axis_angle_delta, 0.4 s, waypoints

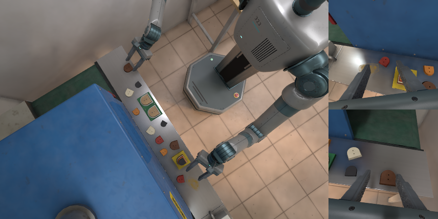R 596 -344 81, 66 1 -75, 1 -100 0, 67. L 632 379 163, 64 24 -73, 35 -94 0, 68. Base. Camera 640 79 1143, -6 -8 -100, -84 54 1

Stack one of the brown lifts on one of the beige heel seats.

right position: 1.1 -2.3 -1.8; rotation: -0.79 -0.33 -0.52 0.2
left position: 0.0 0.0 0.0
base: 0.0 0.0 0.0
